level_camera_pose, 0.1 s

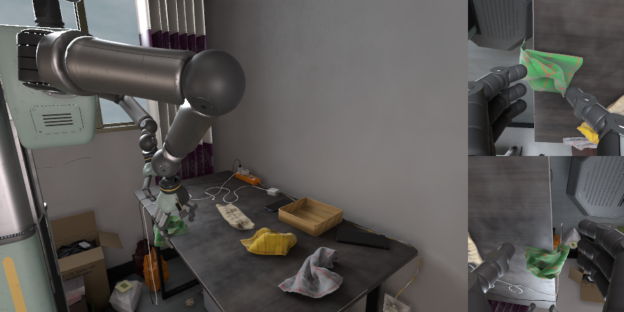R -192 391 738, -2 94 33, -83 17 -54, 71, tips 0 -45 145, 23 44 147, 0 44 146, -23 44 147. L -331 406 1020, 21 93 -31, 84 -1 54, 44, tips 0 32 145, 23 -29 147, 0 -30 147, -23 -30 147. Base. Camera 1255, -1 23 97, 100 4 0
R452598434498594533417517446071t500500500i500500500m500500500r500500500 L417601505521593469584499554044t500500500i500500500m500500500r500500500 B500500500

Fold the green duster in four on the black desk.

R452598434498594533417517446072 L411604507528588463584496554044i500500499r500501499
